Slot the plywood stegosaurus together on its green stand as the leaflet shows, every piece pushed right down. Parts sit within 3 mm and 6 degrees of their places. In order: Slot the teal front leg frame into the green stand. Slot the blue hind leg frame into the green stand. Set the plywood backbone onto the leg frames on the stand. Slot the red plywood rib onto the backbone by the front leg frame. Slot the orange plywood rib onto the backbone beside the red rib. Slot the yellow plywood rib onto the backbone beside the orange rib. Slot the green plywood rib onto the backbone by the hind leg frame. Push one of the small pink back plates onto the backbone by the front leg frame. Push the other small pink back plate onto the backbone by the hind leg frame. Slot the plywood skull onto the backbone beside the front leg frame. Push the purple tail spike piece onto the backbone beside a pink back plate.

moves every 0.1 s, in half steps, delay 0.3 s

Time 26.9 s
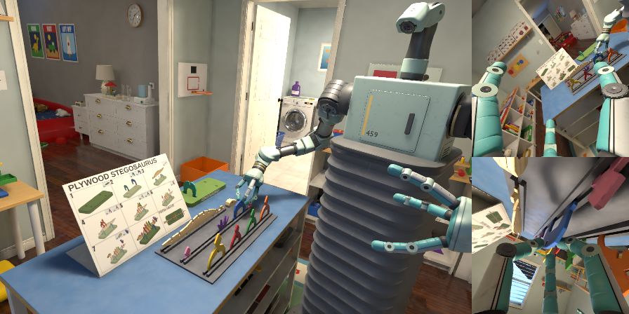C519 R519642516460564435585500447024t500480646i517510646m483510647e608584569 L579561365425507566566516574142t500582647i571459647m429459647e691539332

hold
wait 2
R499502502t500504500i496498500m504497500
hold
Rt500504500i496498500m505497500
Rt500504500i496497500m505497500
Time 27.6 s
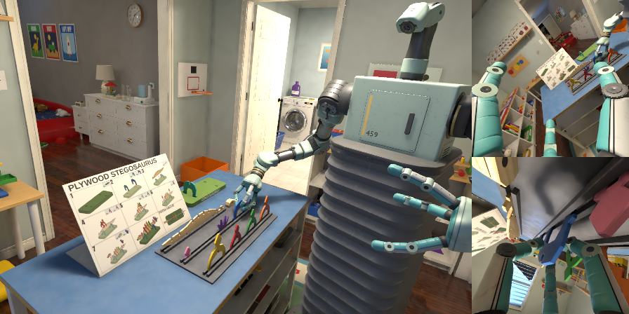C519 R517647514460564435585500447024t500480646i517510646m483510647e606588566 L579561366425507566566516574142t500582647i571459647m429459647e691539332

Rt500504500i496497500m505498500
Rt500504500i496497500m505497500
Rt500499500i495497500m505497500
Rt500504498i494497497m506496497
Rt500514493i484491489m515491489
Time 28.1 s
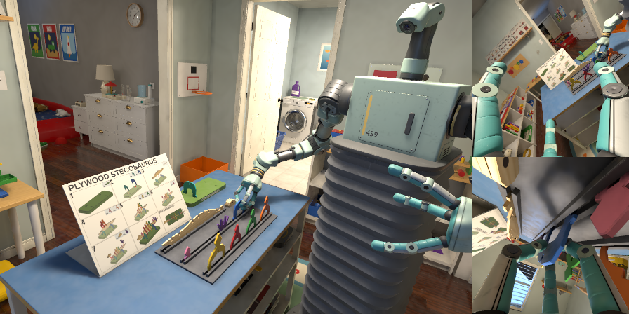C519 R517647514460564435585500447011t500486646i512506647m489506647e606588566 L579561365425507566566516574142t500582647i571459647m429459647e691539332

Rt500522487i478486481m522486481
R502490501t500523485i476485479m523485479
R502468501t500523486m523485481
R497448512500506500500t500522487m524485479
R489436528501516498500
